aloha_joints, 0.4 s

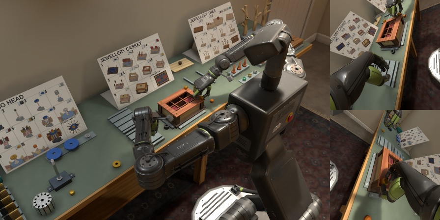R joints 107 45 -130 115 106 -19 -25, 417 -90 81, 7 8 -99, 23 97 9, 14, tips 18 27 107, 17 67 108, 6 44 74, -10 40 66, -21 39 60. L joints 74 87 -81 126 95 -48 -15, 370 279 124, -1 -1 -100, -64 77 0, 13, tips 15 -33 124, 23 -61 125, 6 -61 126, -9 -40 66, -21 -39 59. Torso joints 395. Base. Camera -391 886 1125, 56 -50 -67, -67 -74 -1
[1.285, 1.521, -1.415, 2.192, 1.655, -0.843, -0.267, 0.14, 0.015, -0.033, 0.124, 0.023, -0.061, 0.125, 0.006, -0.061, 0.126, -0.009, -0.040, 0.066, -0.021, -0.039, 0.059, 1.860, 0.790, -2.261, 1.999, 1.845, -0.327, -0.442, 0.14, 0.018, 0.027, 0.107, 0.017, 0.067, 0.108, 0.006, 0.044, 0.074, -0.010, 0.040, 0.066, -0.021, 0.039, 0.060, 0.395, 0.000, 0.000, 0.000]

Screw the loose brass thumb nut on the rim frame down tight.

[1.290, 1.523, -1.411, 2.192, 1.661, -0.851, -0.268, 0.14, 0.015, -0.032, 0.124, 0.024, -0.062, 0.126, 0.006, -0.061, 0.126, -0.009, -0.040, 0.066, -0.021, -0.040, 0.059, 1.574, 0.793, -1.852, 1.788, 2.149, -0.838, -1.201, 0.14, 0.017, 0.027, 0.106, 0.017, 0.067, 0.108, 0.006, 0.044, 0.073, -0.010, 0.040, 0.066, -0.021, 0.039, 0.060, 0.392, 0.000, 0.000, 0.000]
